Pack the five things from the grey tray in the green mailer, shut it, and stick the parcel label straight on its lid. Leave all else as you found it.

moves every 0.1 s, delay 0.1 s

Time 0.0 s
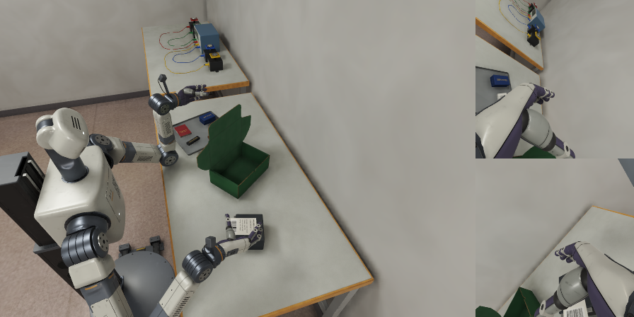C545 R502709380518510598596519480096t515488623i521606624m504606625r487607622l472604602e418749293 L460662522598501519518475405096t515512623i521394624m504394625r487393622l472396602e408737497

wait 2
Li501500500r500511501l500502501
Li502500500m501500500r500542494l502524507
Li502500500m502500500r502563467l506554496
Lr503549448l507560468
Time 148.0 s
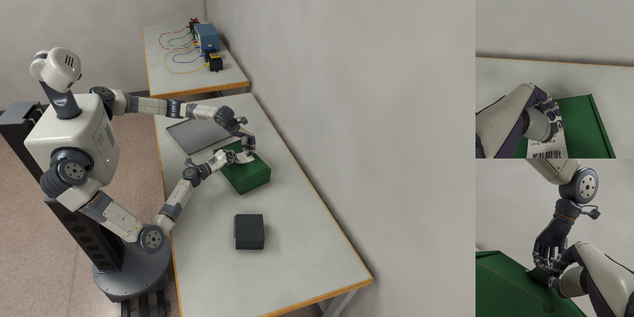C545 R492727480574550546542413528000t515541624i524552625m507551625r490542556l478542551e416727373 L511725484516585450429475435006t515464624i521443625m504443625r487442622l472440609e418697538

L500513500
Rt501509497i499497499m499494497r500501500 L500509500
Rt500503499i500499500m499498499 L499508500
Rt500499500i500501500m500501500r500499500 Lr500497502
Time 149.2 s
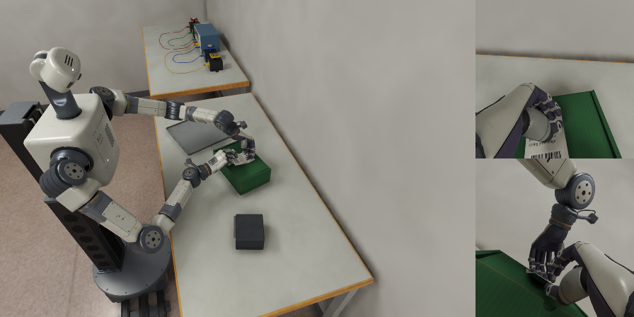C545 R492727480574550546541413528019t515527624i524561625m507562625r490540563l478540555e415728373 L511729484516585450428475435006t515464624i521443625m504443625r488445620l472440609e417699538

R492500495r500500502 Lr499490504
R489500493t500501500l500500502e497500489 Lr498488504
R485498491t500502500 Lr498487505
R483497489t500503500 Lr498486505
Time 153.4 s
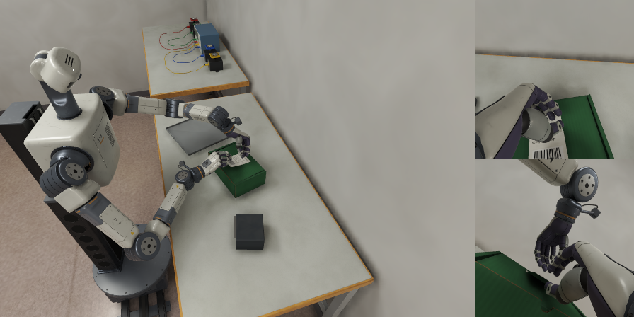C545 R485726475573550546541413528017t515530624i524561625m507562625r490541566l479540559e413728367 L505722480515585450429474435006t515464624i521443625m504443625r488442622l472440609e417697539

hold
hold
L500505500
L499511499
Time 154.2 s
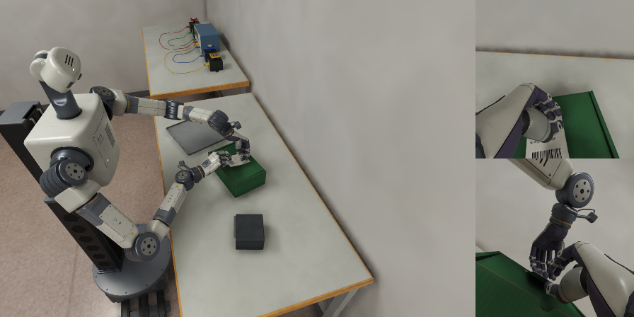C545 R484726475573550546541413528016t516531624i524561625m507562625r490541566l479540559e413728367 L504728480515585450429474435006t515464624i521443625m504443625r488442622l472440609e416699539

L500514500
L499514499r499497502
Lr499495503
R500501500 Lr499493503
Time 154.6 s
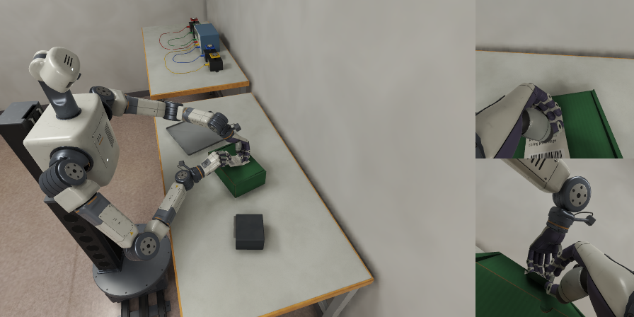C545 R484726475573550546541413528016t515530624i524561625m507562625r490541566l479540559e413728367 L505730481516585450428476435006t515464624i521443625m504443625r488447619l473442609e415701539

R498501498 L500513499r498492504
R495500497 L502513500r498491504l499498501
R492500494 L503512501r498490505l499497501
R490500493t500501500 L504512502r498488505
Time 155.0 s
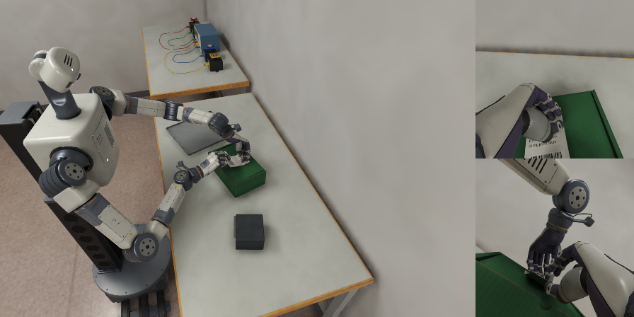C545 R483726474573550546541413528016t515530624i524561625m507562625r490541566l479540559e412728366 L505730481516586451428476435006t515464624i521443625m504443625r488448619l473442609e415701539

R488501492 Lm500499501r497487506l499496501
R487499492t500501500 L504512502r497485506l498495501
R489500492 Lr497483507
R493500494 Lm499498501r497481507l498494501
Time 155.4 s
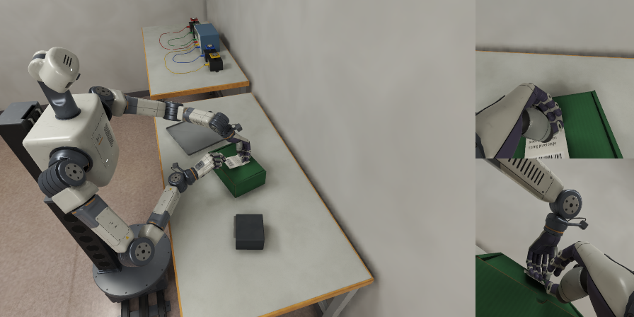C545 R477725471573550546541413528015t515531624i524561625m507562625r490541566l479540559e409729362 L505730481515586451429475435006t515464624i521443625m504444625r488450618l474442609e416701538

R497501497 Lm499497501r497479507
Lm499497501r497478507l497494501
Lr498476507
Lm500497502r498475507l497495502
Lr498474507
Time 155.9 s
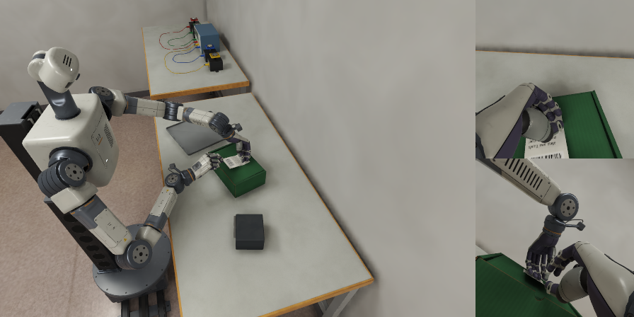C545 R475725469573550546541413528015t515531624i524561625m507562625r490541566l479540559e408729360 L505730481515586451429475434006t515464624i521443625m503443625r488448619l473440609e416701538

Lr497474507
Lr497474507l497496501
R505503502 Lr497473507
R507504502e504498501
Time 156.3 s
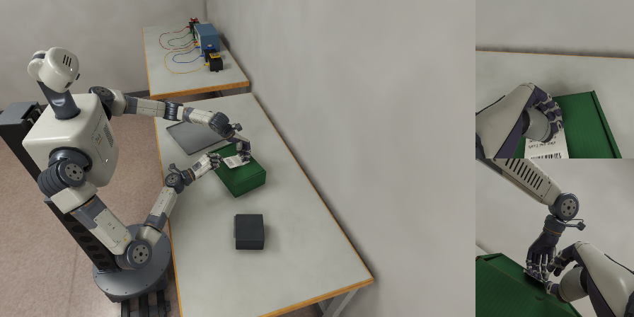C545 R475725469573550546541413528015t515531624i524561625m507562625r490541566l479540559e408729360 L505729481515586451429475434006t515464624i521443625m504442626r488446620l473440610e416700538

Lr496472507l496496501
Lm501499500r496471507
R503503501
Lr496470507
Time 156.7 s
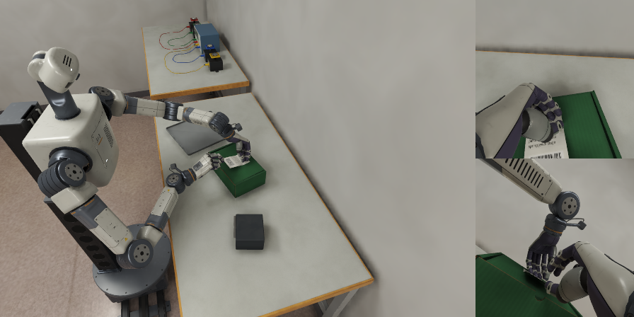C545 R476725470573550546541413528015t515531624i524561625m507562625r490541566l479540559e409729360 L505729481515586451429475435007t515464624i521443625m504441626r488446620l473439610e416700538

Lm500501499l497497500
R502500500 L503508503r496469507
R500495498 L503496503l497497500
R498488491 L501487506r496469506l497499500
R497479481 L497488510l501502500e497493512
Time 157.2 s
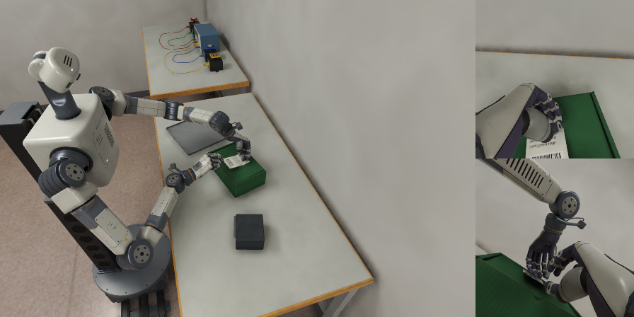C545 R476724469573550546541413528015t515531624i524561625m507562625r490541566l479540559e409728360 L506727481515586450429475434006t515464624i521443625m504442625r487435624l470437610e416700538

R498475468t500489500i500511500m500511500 L494495512r498482501l502503500
R501474458t500488500i500513500m500513500e498477459 L494504510r499491500l503503500
R504479457e496476459 L496511506r500502500
R505485465e496479467 L498517503r500507500
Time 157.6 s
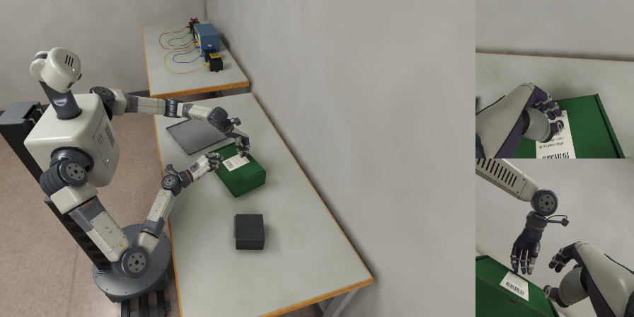C545 R475715457573550546541413528035t515522624i524572625m507572625r490541566l479540559e409723350 L504725484516585450428475435007t515464624i521443625m504442625r486415626l472440610e415698542

R504493479 L499519502r499510499
R503497492 L498518500r499512499
R502501498 L498513498r498513499
L498503496r498513499
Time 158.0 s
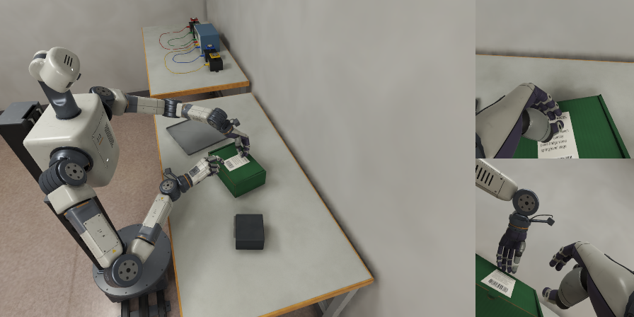C545 R476712449573550546541413528040t515520624i524574625m507575625r490541566l479540559e407717340 L504727486517586451428477435007t515464624i521443625m504442625r489426625l473440610e414699543

L501496490r498513498
L509492481r499511497
L514493477r500510497
L512502480r501504499
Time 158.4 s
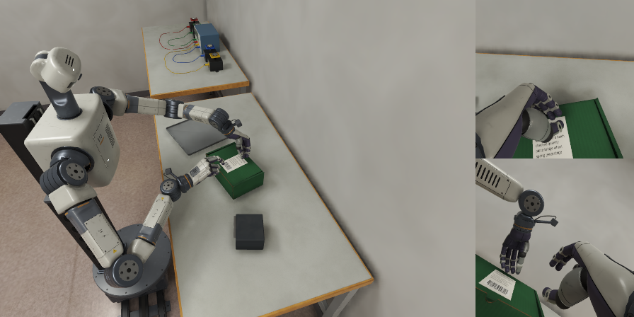C545 R476712449573550546541413528040t515520624i524574625m507575625r490541566l479540559e407718340 L506725481515585450428475435007t515464624i521443625m504442625r487441622l473440610e416699540

R500500500 L507510488r501500500
L503515495
L501514499
L500509500
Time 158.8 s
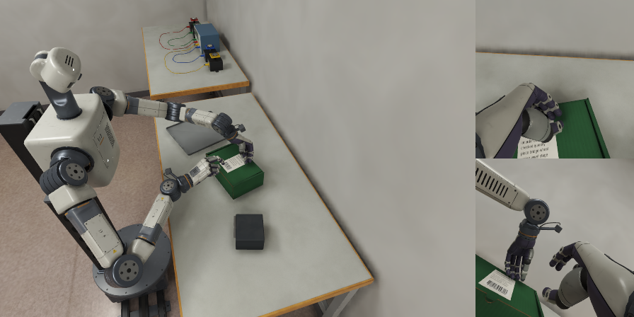C545 R476712449573550546541413528040t515520624i524574625m507575625r490541566l479540559e407717340 L509729477515585450428475435007t515464624i521443625m504442625r488444621l473440610e418699535

L499502499r499497501
L498493499r499496502
L493487496r499496502
L483486490
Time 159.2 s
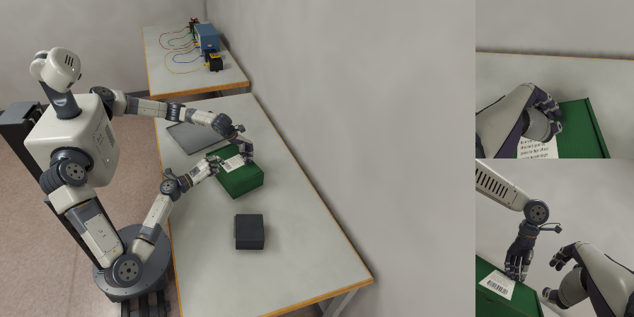C545 R476712449573550546541413528040t515520624i524574625m507575625r490541566l479540559e407718340 L508728477515585450429474435007t515464624i521443625m504442625r487442621l473440610e418699535

L477493486r500501500e496502505
L479503487r500501500
L487511492
L494516496
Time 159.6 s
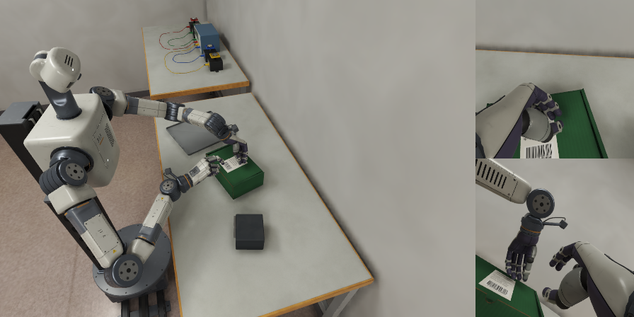C545 R476712449573550546541413528040t515520624i524574625m507575625r490541566l479540559e407718340 L501726472516585450429475435007t515464624i521443625m504442625r487442622l473440610e417700536

L499514499
L500509500
L499501500
L498492500r500497501
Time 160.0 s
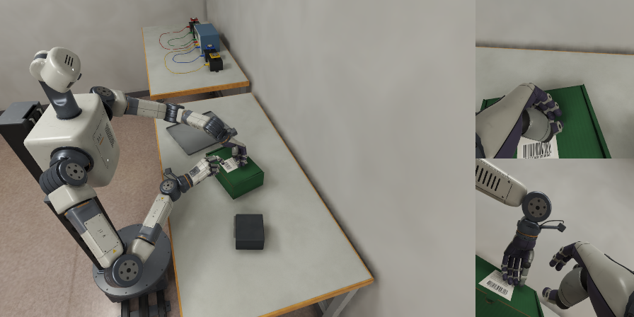C545 R476712449573550546541413528040t515520624i524574625m507575625r490541566l479540559e407717340 L500729472516585450428475435006t515464624i521443625m504442625r488445621l473440610e416702536

L496486506r500496501
L491485516
L486493523r500500501
L487503521r500501500
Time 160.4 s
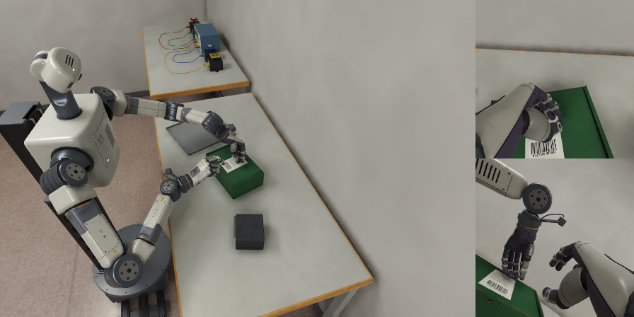C545 R476712449573550546541413528040t515520624i524574625m507575625r490541566l479540559e407718340 L498725475515585450429475435007t515464624i521443625m504442625r488441622l473440610e416701538

L492511513
L497516505e493503506
L500515501
hold
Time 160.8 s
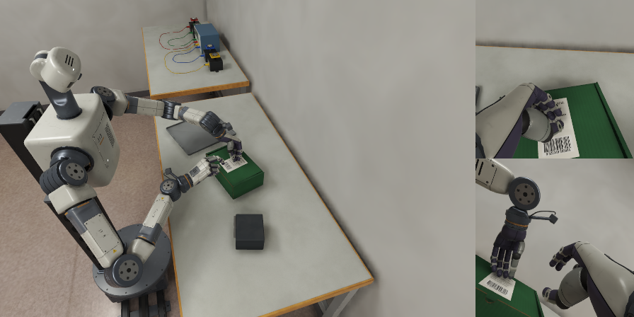C545 R476712449573550546541413528040t515520624i524574625m507575625r490541566l479540559e407717340 L495729480515585450429474435006t515464624i521443625m504442625r488443621l473440610e411702544

L499501499
L498492498r499497502
L493486495r499496502
L484485490
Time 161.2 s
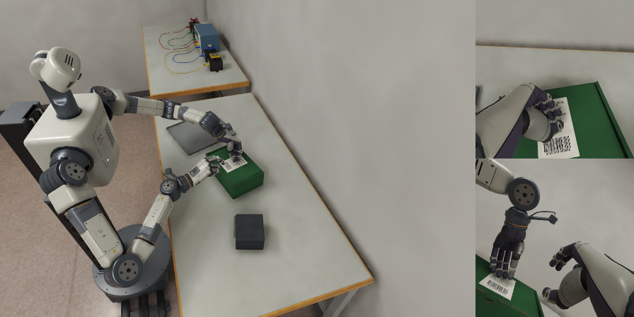C545 R476712449573550546541413528040t515520624i524574625m507575625r490541566l479540559e407717340 L495728480515585450429474435006t515464624i521443625m504442625r487442622l473440610e411702544

L477493486r500500499
L479503487r500501500
L488511492r500501500
L495515496
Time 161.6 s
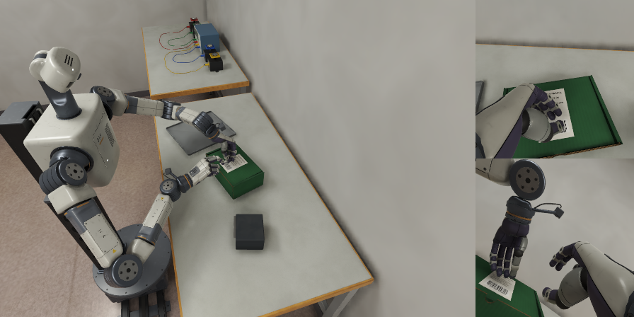C545 R476712449573550546541413528040t515520624i524574625m507575625r490541566l479540559e407717340 L488726475516585450429475435007t515464624i521443625m504442625r487442622l473440610e410703544

L499514499
L500508500
L499500500
L500491498r500498501
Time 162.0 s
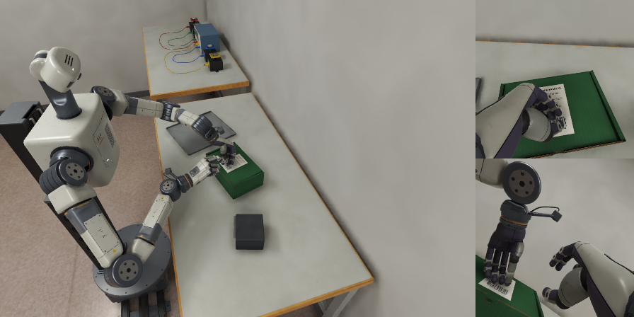C545 R476712449573550546541413528040t515520624i524574625m507575625r490541566l479540559e407717340 L487729475516585450428475435006t515464624i521443625m504442625r488444621l473440610e409705544

L504485493
L511485483e516492486
L513493478e517494481
L512503480e513498483
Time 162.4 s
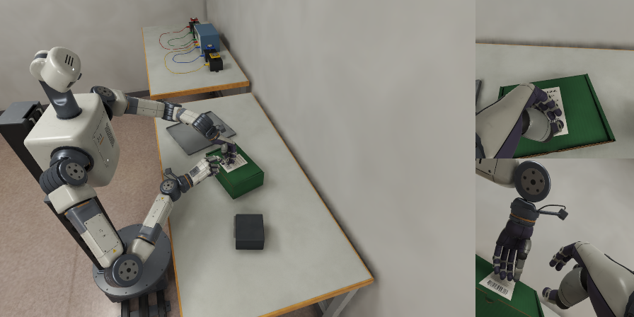C545 R476712449573550546541413528040t515520624i524574625m507575625r490541566l479540559e407717340 L489725471515585450429474435007t515464624i521443625m504442625r488442622l473440610e412703541

L508511488
L504515495
L501514499
hold
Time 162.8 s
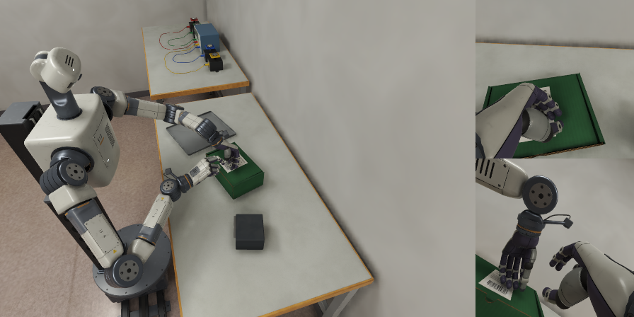C545 R476712449573550546541413528040t515520624i524574625m507575625r490541566l479540559e407718340 L492729467515585450429474435007t515464624i521443625m504442625r488442622l473440610e415703536

L499502500
L499495499
L499486501499500500500
L498473505497500499500
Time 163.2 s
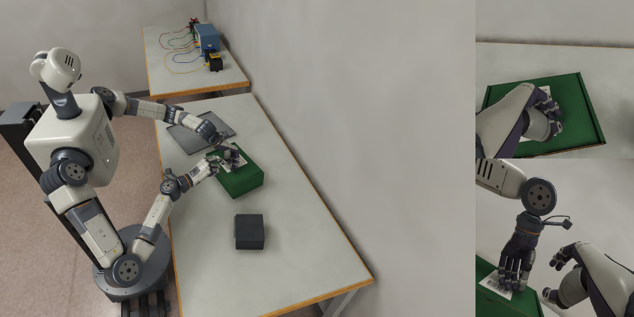C545 R476712449573550546541413528040t515520624i524574625m507575625r490541566l479540559e407718340 L492729467515585450429474435007t515464624i521443625m504442625r488442622l473440610e415704536

L494464514494500498500t500512500i500488500m500488500r500488500l500490500
L489458524490500497500t500517500i500483500m500486500l498484500e487490529
L485456533486500496500m500486500r500490500l499486500
L483455537483500495500t500507500r500492500l500492499
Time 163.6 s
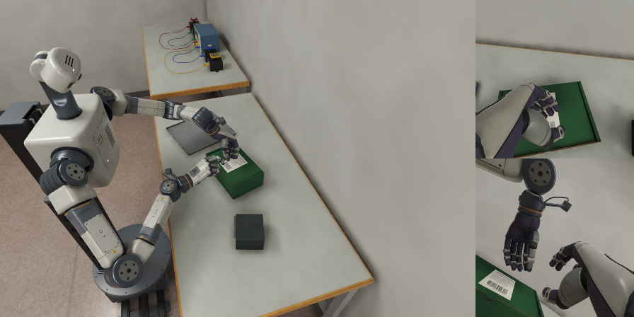C545 R476712449573550546541413528040t515520624i524574625m507575625r490541566l479540559e407718340 L489715472518580442428471437031t515477624i521430625m504430625r488432622l472428610e413701541

L483460535484500496500
L486467528487500496500
L491478518492500498500
L496489509496500499500
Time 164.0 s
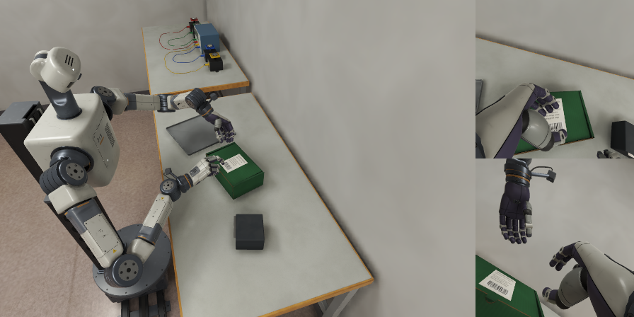C545 R476712449573550546541413528040t515520624i524574625m507575625r490541566l479540559e407717340 L483700484522566429426464443040t515481624i521426625m504425625r488425622l472423609e403699555

hold
hold
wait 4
R498499499
R497498499
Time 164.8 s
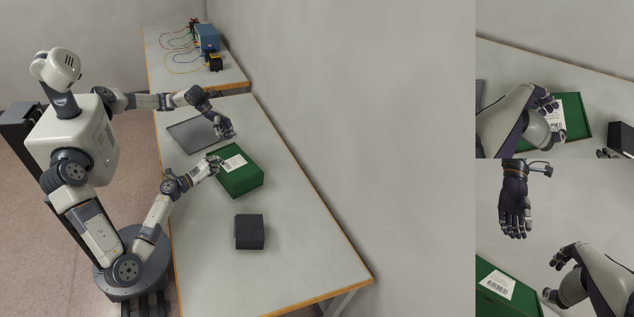C545 R476712449573550546541413528040t515520624i524574625m507575625r490541566l479540559e407718340 L483698485522565427426463444040t515481624i521426625m504425625r488425622l472423609e401699557

hold
hold
hold
hold
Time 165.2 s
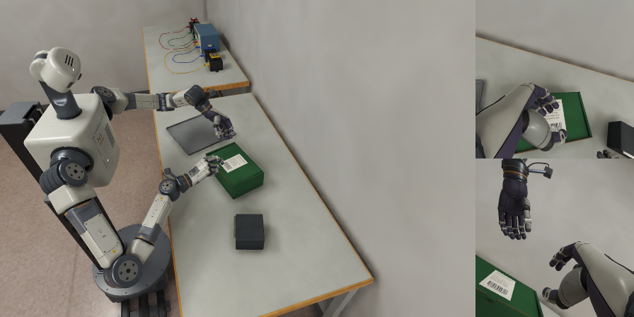C545 R476712449573550546541413528040t515520624i524574625m507575625r490541566l479540559e407717340 L483698485522565427426463444040t515481624i521426625m504425625r488425622l472423609e401699557

hold
hold
hold
hold
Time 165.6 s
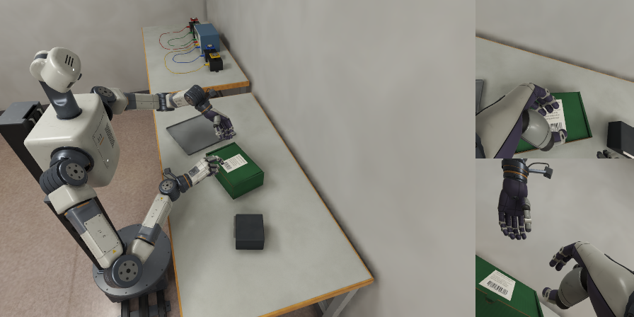C545 R476712449573550546541413528040t515520624i524574625m507575625r490541566l479540559e407717340 L483698485522565427426463444040t515481624i521426625m504425625r488425622l472423609e401699557

hold
hold
hold
hold
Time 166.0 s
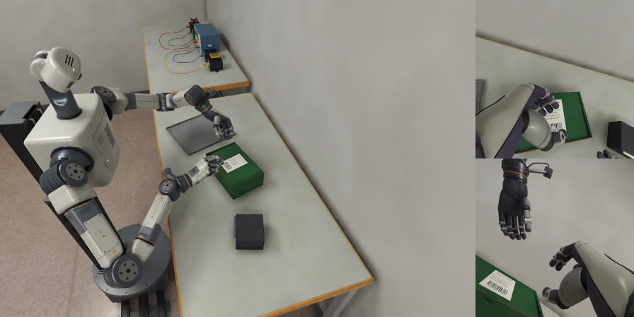C545 R476712449573550546541413528040t515520624i524574625m507575625r490541566l479540559e407717340 L483698485522565427426463444040t515481624i521426625m504425625r488425622l472423609e401699557

done
